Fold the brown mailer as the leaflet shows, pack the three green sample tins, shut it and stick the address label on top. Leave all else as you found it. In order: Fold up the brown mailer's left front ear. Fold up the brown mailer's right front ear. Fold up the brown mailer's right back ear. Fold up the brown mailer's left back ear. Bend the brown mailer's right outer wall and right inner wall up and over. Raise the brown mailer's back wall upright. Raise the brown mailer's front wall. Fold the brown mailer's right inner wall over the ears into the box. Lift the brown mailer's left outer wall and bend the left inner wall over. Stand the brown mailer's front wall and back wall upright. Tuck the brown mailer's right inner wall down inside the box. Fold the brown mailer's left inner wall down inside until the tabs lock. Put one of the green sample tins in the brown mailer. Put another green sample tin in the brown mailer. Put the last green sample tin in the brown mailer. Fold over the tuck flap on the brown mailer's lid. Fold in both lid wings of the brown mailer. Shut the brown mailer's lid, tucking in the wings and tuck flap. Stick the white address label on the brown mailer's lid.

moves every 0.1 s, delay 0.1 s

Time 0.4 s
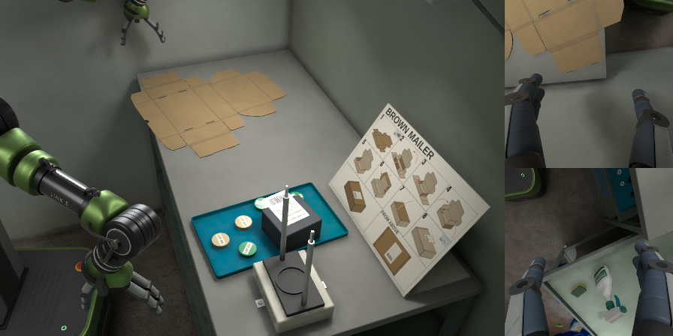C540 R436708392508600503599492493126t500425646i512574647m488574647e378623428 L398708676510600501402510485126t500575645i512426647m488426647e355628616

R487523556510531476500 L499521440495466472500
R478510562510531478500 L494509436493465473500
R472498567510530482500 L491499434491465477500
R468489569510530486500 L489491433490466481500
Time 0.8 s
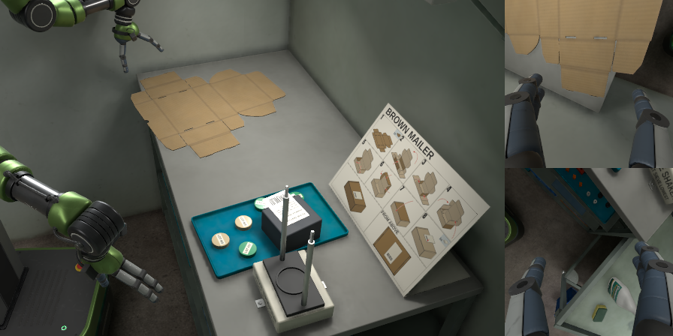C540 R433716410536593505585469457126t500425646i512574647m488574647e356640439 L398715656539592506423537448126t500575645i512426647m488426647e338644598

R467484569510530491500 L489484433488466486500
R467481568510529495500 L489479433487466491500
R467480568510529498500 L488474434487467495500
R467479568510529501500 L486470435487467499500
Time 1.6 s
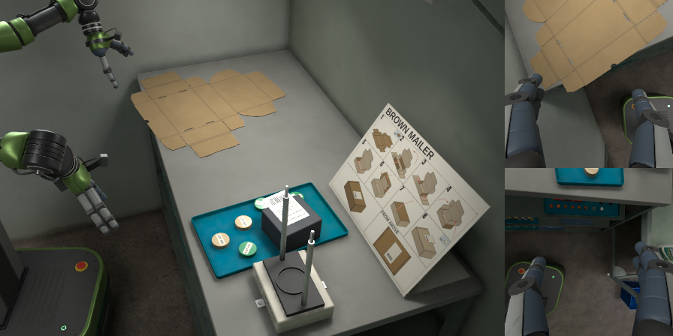C540 R412704457540591493533479408126t500425646i512574647m488574647e312651461 L390698611540590518491523403126t500575645i512426647m488426647e307650563

R475485554508523506500 L488470450488474506500
R484491532 L492482470
R493496513503505501500 L496493488497494501500
L499499497499498500500
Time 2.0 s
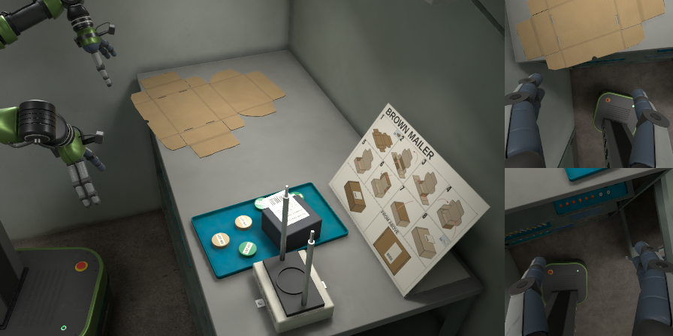C540 R404699473532594491511487401126t500425646i512574647m488574647e302649460 L386689596529594517517512402126t500575645i512426647m488426647e296648558

L500500500
hold
L499500500
R499505500e500506500 L499505500e500506500
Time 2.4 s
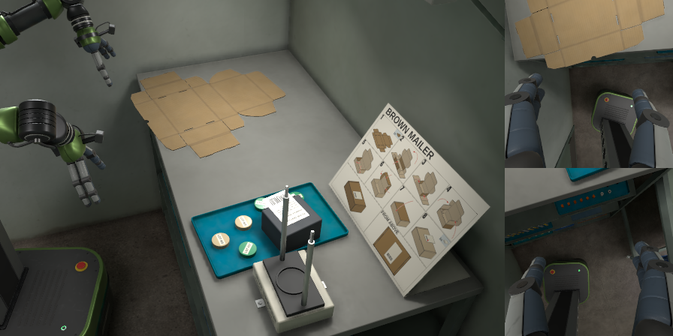C540 R404699474532594492510489401126t500425646i512574647m488574647e302649460 L387689596529594517518512402126t500575645i512426647m488426647e296648558

R499513500e500514500 L499514500e500514500
R499523500e500522500 L499523500e500522500
R499529500e500526500 L499529500e500526500
R499531500e500527500 L499531500e500527500
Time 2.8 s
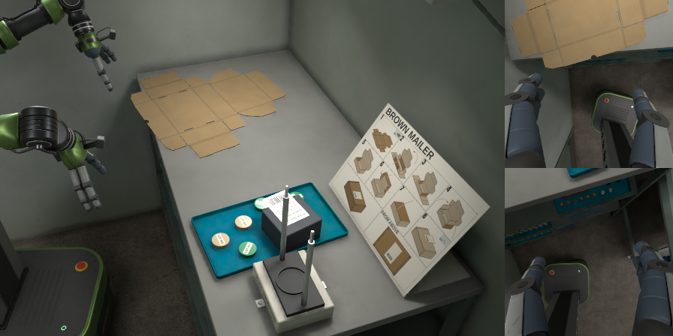C540 R404704474532594492510489401126t500425646i512574647m488574647e302653460 L386694596529594516518512402126t500575645i512426647m488426647e296652558

R499530500e500527500 L499530500e500527500
R499525500e500527500 L499525500e500527500
R499517500e501523500 L499516500e501524501
hold
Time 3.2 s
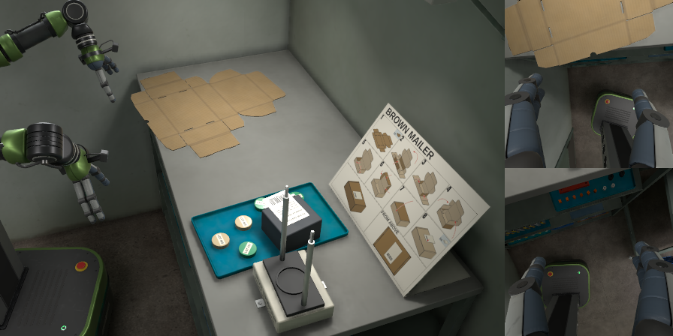C540 R404714474532594492510489401126t500425646i512574647m488574647e301662460 L386705596529594516518512402126t500575645i512426647m488426647e296661558

hold
hold
hold
B503502503
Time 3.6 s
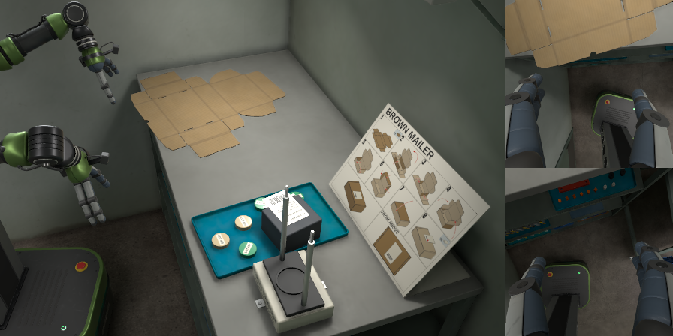C540 R404716474532594492510489401126t500425646i512574647m488574647e302666460 L386705596529594517518512402126t500575645i512426647m488426647e296665558

B511507512
B522515525
B533522537
R505501504 B542528546
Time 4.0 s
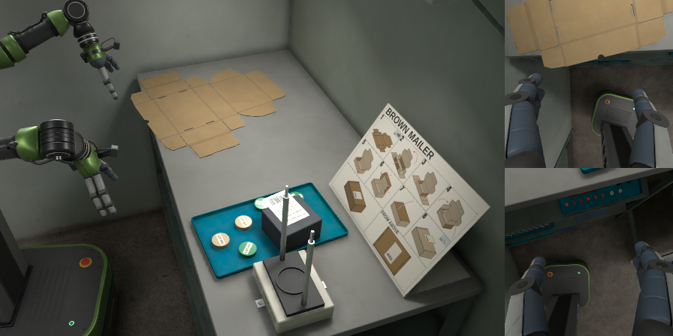C540 R411715483533594495515489402126t500425646i512574647m488574647e308666463 L387704604528594519523512403126t500575645i512426647m488426647e299665561

B547533553
B549535556
B548534555
B544531550
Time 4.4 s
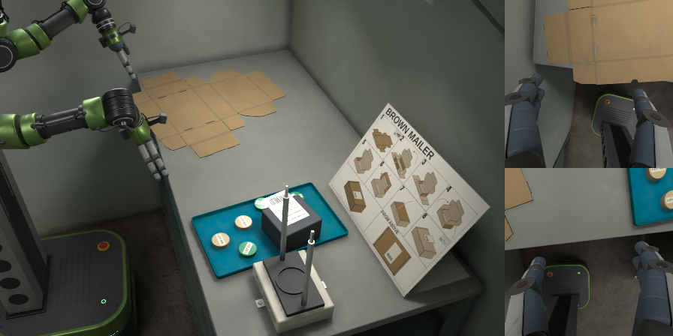C540 R436716519533594499531489406126t500425646i512574647m488574647e335666481 L393706635524594522538512408126t500575645i512426647m488426647e311665576

B537526543
B529520533
B519512522
B507505509
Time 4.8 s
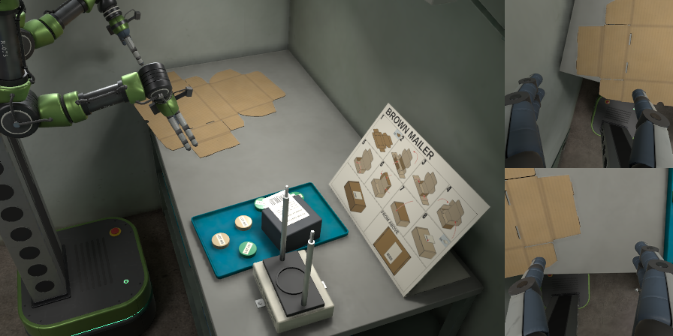C540 R449716548533594503542488410126t500425646i512574647m488574647e355666499 L392706658522594525549511414126t500575645i512426647m488426647e318664590

L499498496
hold
hold
hold
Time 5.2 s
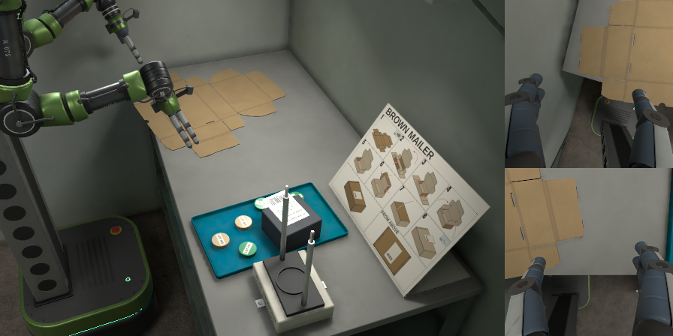C540 R448715548533594504543489410126t500425646i512574647m488574647e357666501 L391705657522594525550512414126t500575645i512426647m488426647e318664591

hold
hold
hold
hold
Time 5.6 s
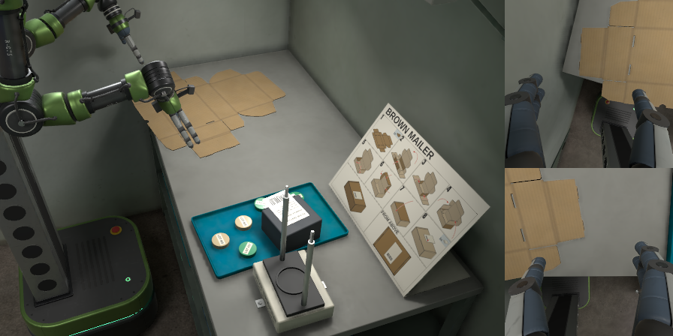C540 R449716549533594504543488411126t500425646i512574647m488574647e358666501 L392706659521594525550512414126t500575645i512426647m488426647e319665592

hold
R504509518501499501500 L500509497500501500500
R509518539501498503500 L501519496500502500500
R513524554502497504500 L502526495500503500500
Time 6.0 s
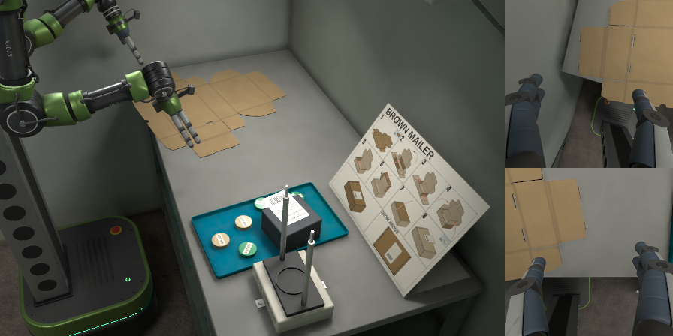C540 R450717552532595504544489411126t500425646i512574647m488574647e358666501 L391707658522594525549512414126t500575645i512426647m488426647e319665592

R513526558502497504500 L503528496500504500500
R513527558503497504500 L502528495500504500500
R513526558503497504500 L501528495500504500500
R512525556503497504500 L501527494500503500500
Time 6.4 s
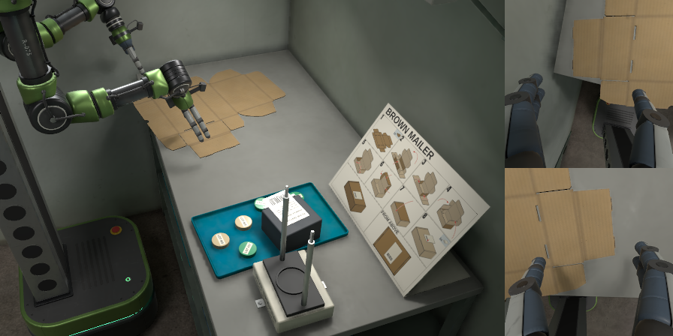C540 R455727571527596507547493412126t500425646i512574647m488574647e372667506 L393717656522594524545512412126t500575645i512426647m488426647e318664591

R511524552502497504500 L501527494500503500500
R509522542502498503500 L501526494500503500500
R506521530 L500524494500503500500
R501526516502499501500 L500520494
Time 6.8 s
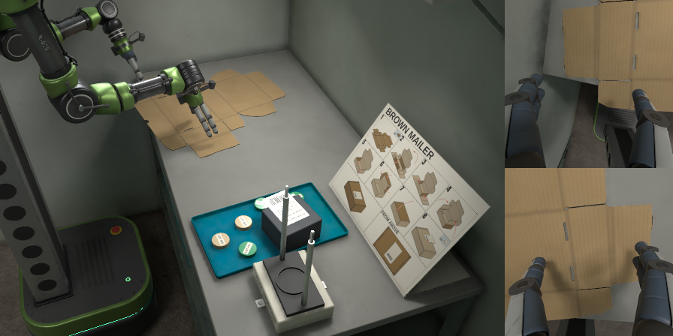C540 R458735589523597510550497413126t500425646i512574647m488574647e385666516 L393726654523595523542512410126t500575645i512426647m488426647e317664591

R498530504 L499517494500502500500
R497524490501501500500 L499512496
R500513479500503500500 L499507498
R500509470500505501500 L500504499
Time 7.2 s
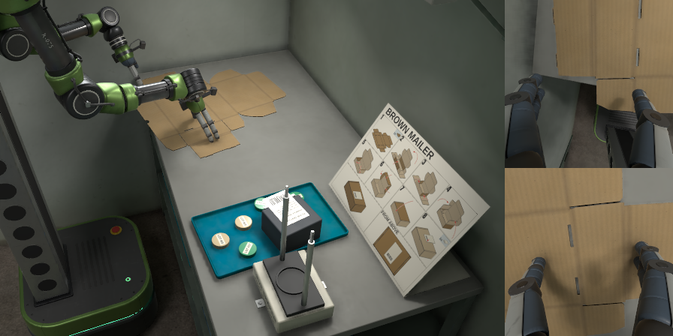C540 R459742590523597511550498413126t500425645i512574647m488575646e389665519 L393732653523595522540512409126t500575645i512426647m488426647e317664592

R501508466500506501500
R501508465500506501500 L501503499
R501508464500506501500 L501503499
R500508464500505501500t500502501 L500503499500500499500
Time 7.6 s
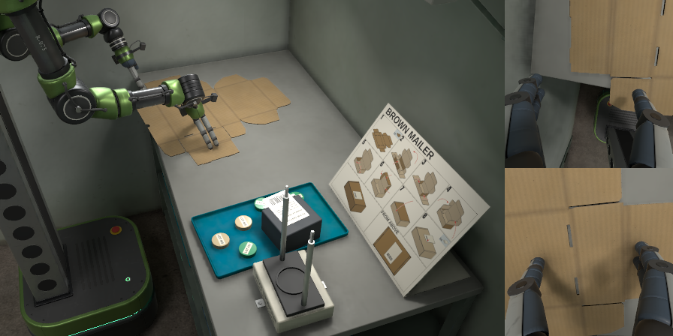C540 R460742581524597509544497410126t500424645i512574647m488574646e385666515 L393733653524595522540512409126t500575645i512426647m488426647e317664592

R500508465501505501500 L500502499
R500508465501506501500 L499503499
R500508467500506501500 L500503499
R499508475t500502501m500499501
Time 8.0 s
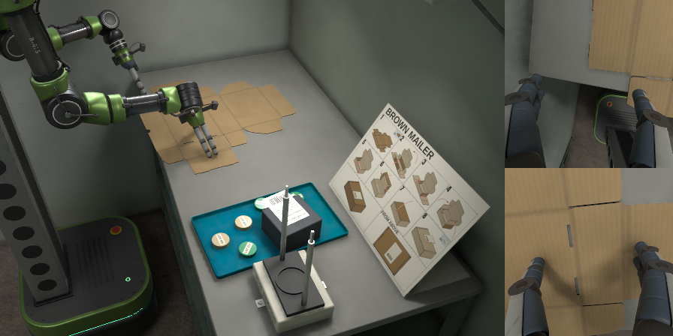C540 R461742570524597508539498408126t500424645i512574647m488574646e381667511 L393734653524594522540511409126t500575645i512426647m488426647e317664592

Rt500503501
hold
hold
Rt500504502
hold
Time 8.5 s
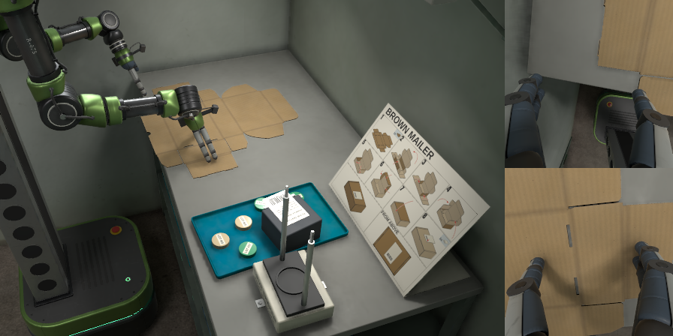C540 R461742566524597507537497407126t500424645i512574647m488574647e379667510 L393735653524594522540511409126t500575645i512426647m488426647e317664592

hold
Rt500505502
L501499498
hold
Rt500505502
hold
Rt500506503m500500499
hold
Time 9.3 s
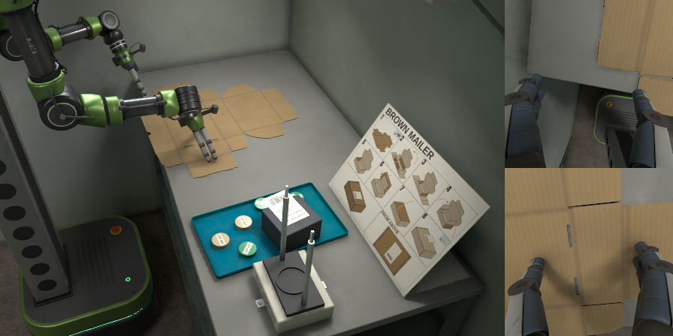C540 R461742566524597507537497407126t500424645i512574647m488574647e379667510 L393735652524594522540511409126t500575645i512426647m488426647e317664592

hold
Rt500506502 L500512500
Rm500500501 L500522500
Rt500507502 L501521497
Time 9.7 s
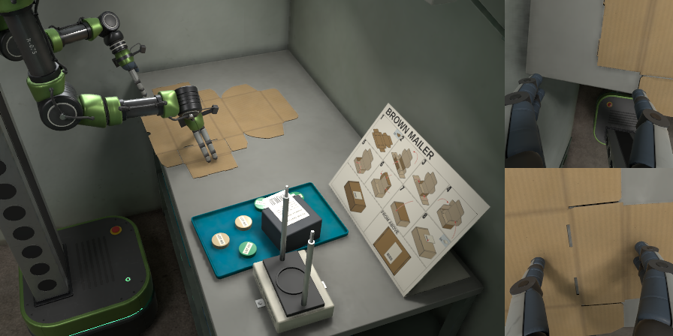C540 R461742566524597507537498407126t500424645i512574647m488574646e379667510 L393737653524594522540511409126t500575645i512426647m488426647e317664592

L502512494
L503503492
R498508495 L503499492
Rm500498501 L502498494
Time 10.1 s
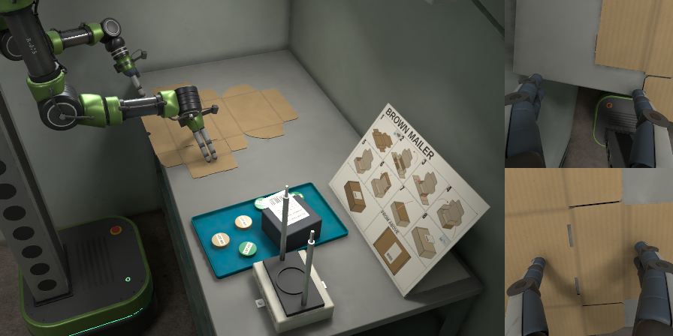C540 R461742566524597507537498407126t500425645i512574647m488575646e379667510 L394741651524594522540511409126t500574646i512426647m488426647e317665593

L502496496
L502489496500500501500t500503499
Rm500496502 L503481495
L504474492499501501500t500505498
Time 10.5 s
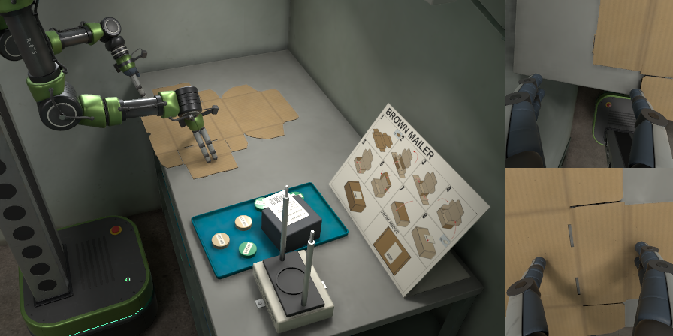C540 R461742566524597508537498407126t500426645i512574647m488576646e379667510 L394739650524594522540512409126t500572647i512426647m488426647e316664592

Rt500505503 L506471488499501502500t500506497
Rm500495502 L509471480t500507497
Rt500504502m500494502 L512474472t500508496
L515481462500500499500t500510496
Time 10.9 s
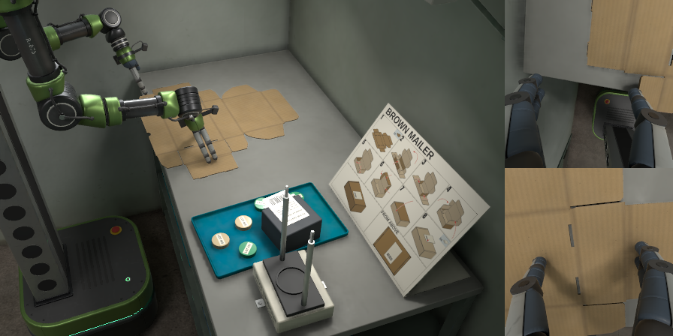C540 R461742565524597508537499407126t500426646i512574647m488576646e379667510 L396729646522595522539512409126t500569648i512426647m488426647e314664592

Rt500503501m500493502 L518490454501499498500t500513495
L519503451t500516494
Rt500498500m500493503 L518517451t500518492
Rt500497499m500492503 L516533458502499502500t500514493
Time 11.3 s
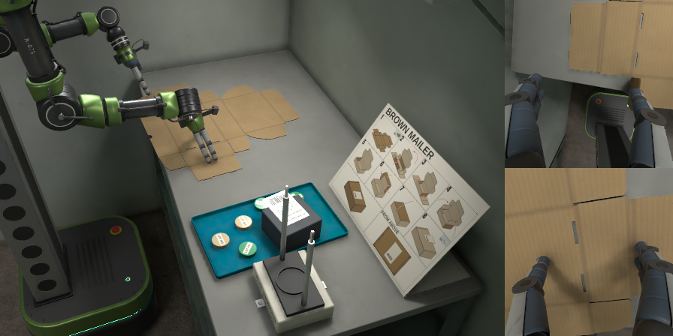C540 R461742565524597509536500407126t500430648i512574647m488576646e379667510 L402723631526594520540509409126t500580644i512426647m488426647e307662594

Rt500497499 L512537467t500499500
Rt500496498 L508535478t500491505
L505530487t500486508
Rt500496498 L504511495t500482510
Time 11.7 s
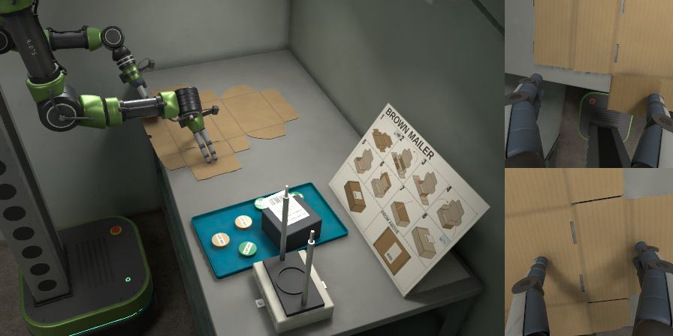C540 R461742565524597507536498407126t500427647i512574647m488573647e378667509 L407734620524595521540510409126t500592636i512426647m488426647e304663601

L505491501t500479511
Rm500496502 L510479508t500478511
L516478514t500478510
Rm500497501 L523481523t500479509
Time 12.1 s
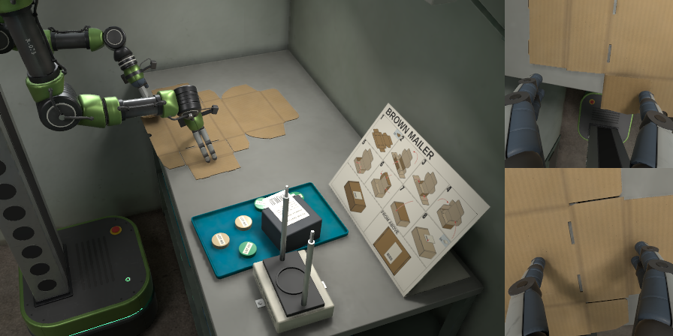C540 R461742565524597506535497406126t500424645i512574647m488572647e378667509 L409732620525595521540510409126t500582642i512426647m488426647e305663603

Rm500498501 L527485530t500480507
Rm500499501 L527492535t500481507
L524500539
Rm500500501 L526504543t500504499
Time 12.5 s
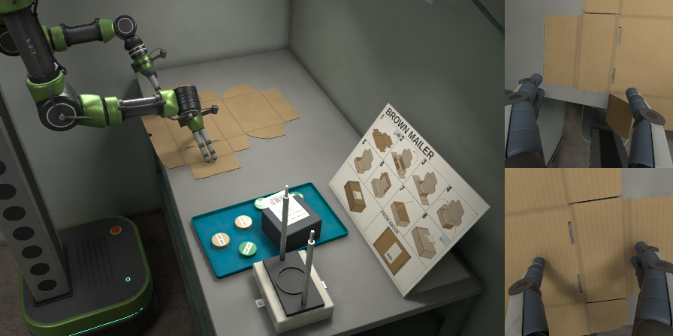C540 R461742565524597506535497406126t500424645i512574647m488572647e378667509 L417727629524595521540511409121t500564650i512426647m488426647e315665603

L528507548501499500500t500512496
L532508552t500512495
Rm500500499 L533509554t500507497
L534509556
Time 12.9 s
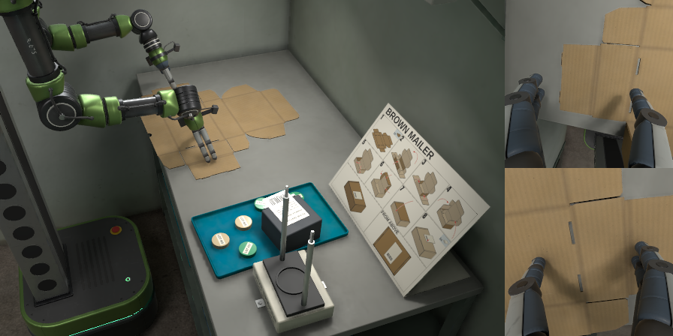C540 R461742565524597506535497406126t500425645i512574647m488572648e378667510 L427730646524595522540511409126t500573646i512426647m488426647e329667608

Rm500501499 L533510555
L532509553501499500500t500501500
Rm500501500 L529509548
L524508538
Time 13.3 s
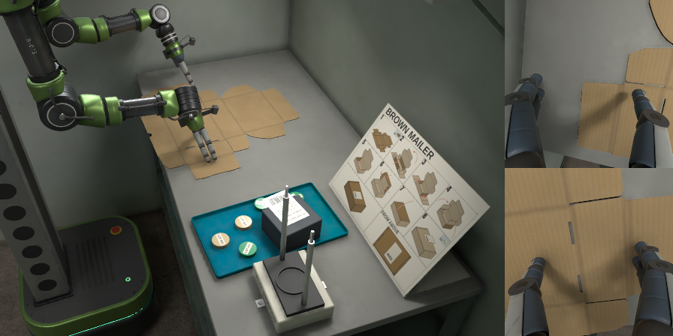C540 R461742565524597506535497407126t500425645i512574647m488573647e378667509 L438733665524594523541511409126t500575646i512426647m488426647e346666618

Rm500501500 L518510527
L511515515
L506520505
L504516496
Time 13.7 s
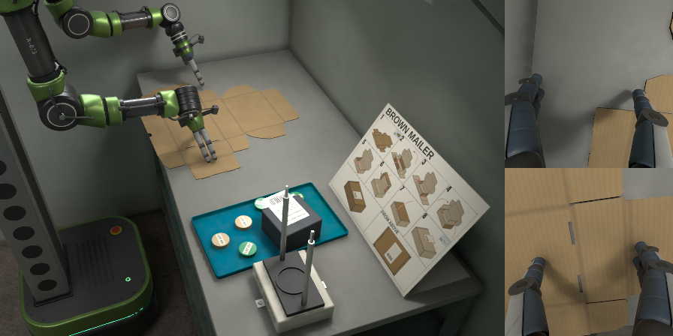C540 R461742565524597507536498407126t500425645i512574647m488574647e378667509 L444738674524594523541512410126t500575646i512426647m488426647e356663627

L504509492
Rt500500499 L504502491
L503499491
L501498494
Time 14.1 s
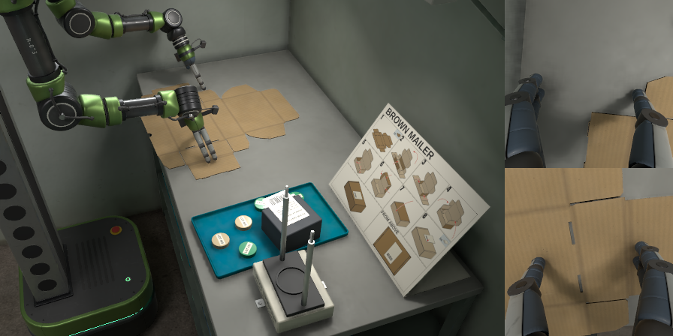C540 R461742566524597507536498407126t500425645i512574647m488574646e378667509 L445741672524594523541512410126t500575646i512426647m488426647e357662627

Rt500500501 L501495496
L501489497
L502481495
L503474492
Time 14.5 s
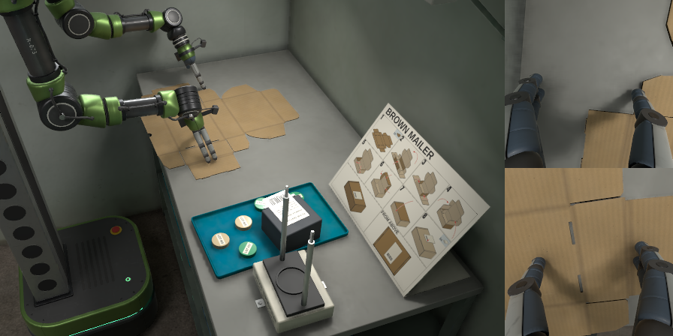C540 R461742566524597507536498407126t500425646i512574647m488574646e378667509 L446739671524594523541512410126t500574646i512426647m488426647e357663626

L505471487t500502498
L508471480t500503498
L511475472t500501499
L515481464
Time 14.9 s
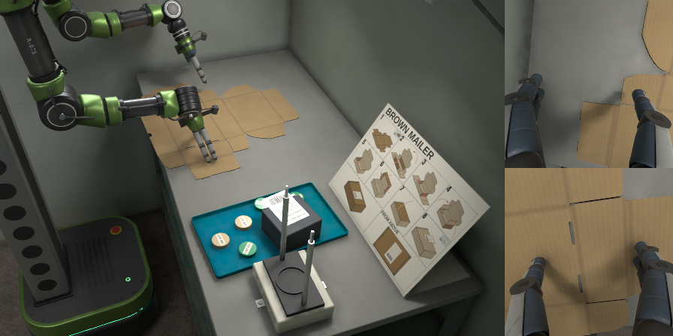C540 R461742566524597507536498407126t500425646i512574647m488574646e378667509 L448729666524594523541512410126t500575645i512426647m488426647e355664624

L517488458
L518499455
L518510455
Rm500500501 L516521459
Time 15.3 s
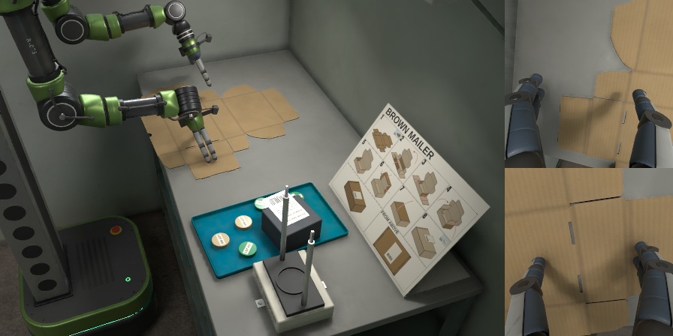C540 R461742566524597507536498407126t500425646i512574647m488574646e378667509 L454726652524594523541512410126t500575645i512426647m488426647e355664620

L513527466
L508530477
Rt500500499 L505528486
L503519493
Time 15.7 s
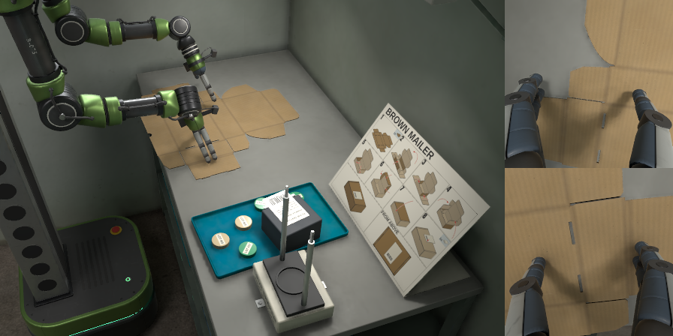C540 R461742566524597507536498407126t500425646i512574647m488574647e378667509 L458735642523594523541512410126t500575645i512426647m488426647e357664618

L501509496500500500500
hold
Rm500500499
Rt500500501
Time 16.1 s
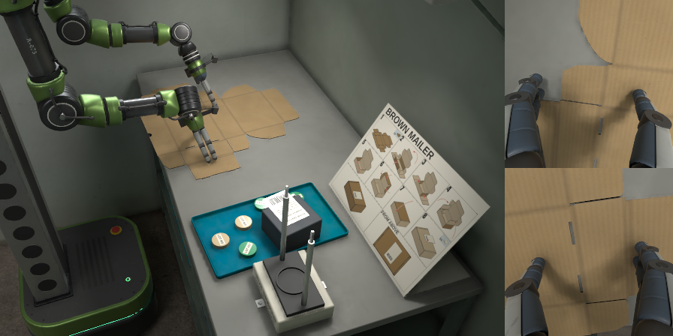C540 R461742566524597506536497407126t500425645i512574647m488574647e378667509 L458739640523594523541512410126t500575645i512426647m488426647e358664618

L500500500
R498505497m500499500 L500494496t500490501i500509500m500509500
R500500498 L501483490t500487501i500512500m500512500
R501496499 L497476485t500488500i500511500m500511500
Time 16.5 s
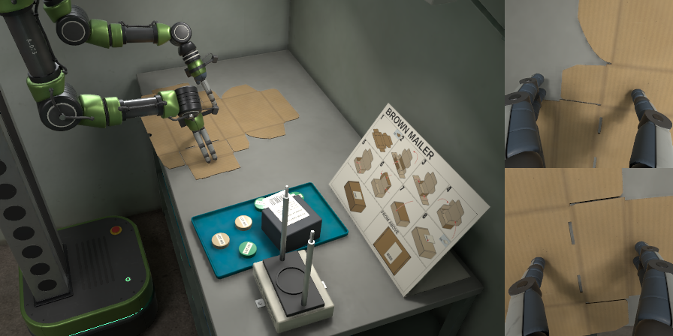C540 R461742565524597507536498407126t500424645i512574647m488574646e378667509 L458738640523594523541512410123t500570646i512431647m488431647e358664618

R501493499 L490476484t500490499i500511499m500511499
R499490497 L481480486t500495500i500502500m500502500
R497488494 L472485490499500500500t500492501i500507501m500507501
R493489484500500499500m500501500 L467492492498501500500t500497500i500503500m500503500
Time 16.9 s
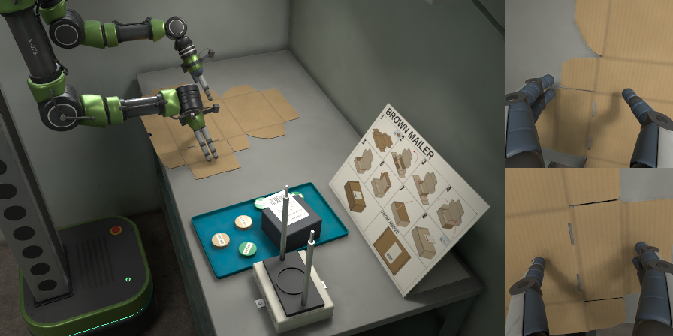C540 R461740565523597507536498407126t500425646i512574647m488573646e378667509 L455730635523594523541512410100t500559646i512441647m488441647e353665615

R489492469499500498500 L466501492496501501500t500496500
R484496454498501497500 L468509490494501502500i500503499m500503499
R480496444497501496500 L470516489493501502500t500490500i500507500m500507500
R478496438497501495500 L474519489493502502500t500499500i500501500m500501500
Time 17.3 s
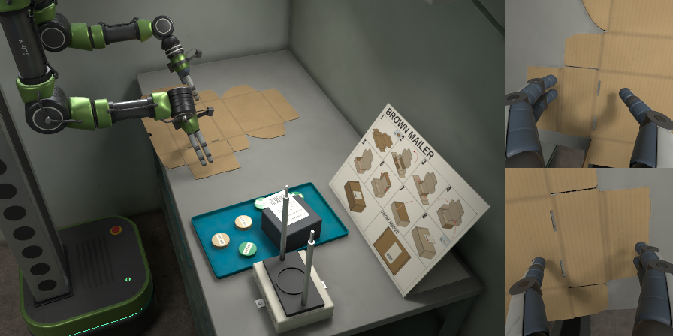C540 R458738554526597506536496407126t500425646i512574647m488575646e371667506 L444731632522596518540508409091t500554646i512446647m488446647e343667613

R477495436497501495500 L479519491494502501500t500501500
R476495436497501496500 L485522494i500498500m500498500
R476494436497501496500 L489530495
R480495447497501497500 L493529497
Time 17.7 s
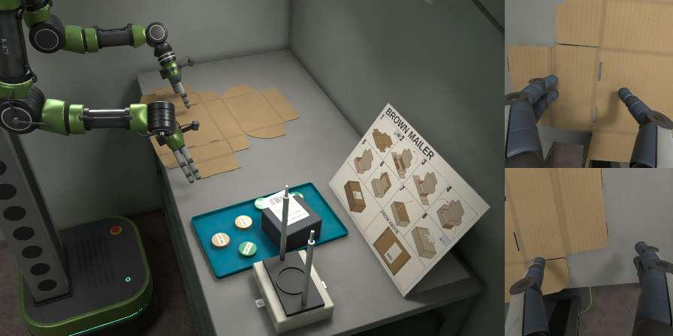C540 R450736532531595503535492407126t500425646i512574647m488575646e356666505 L437738629522597512538503408089t500553646i512447647m488447647e338667611

R488497467 L496519498
R495499486498500499500
Lt500501500
hold
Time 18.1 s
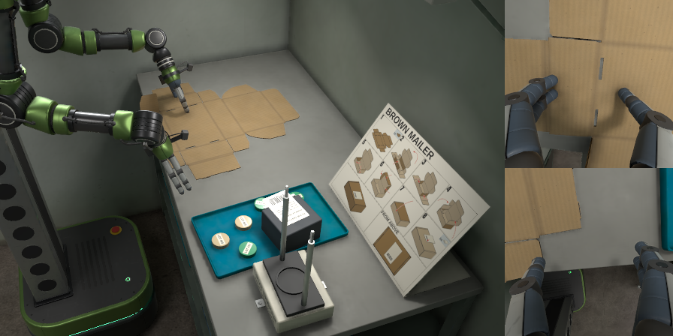C540 R446735521533594501534489407126t500425646i512574647m488575646e349664508 L436741628523597512538502408089t500553646i512447647m488446646e338667611

Lt500502500
hold
Lm500502502
Lt500503500
R502499501
L497511500499500501500
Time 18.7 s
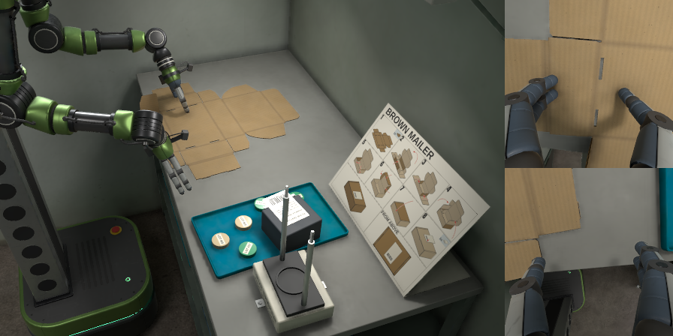C540 R446735521533594501534489407126t500425646i512574647m488575646e349664508 L436741628522597512538503408090t500553645i512447647m488446646e338667611

hold
hold
Lm500502502
hold
R501502500
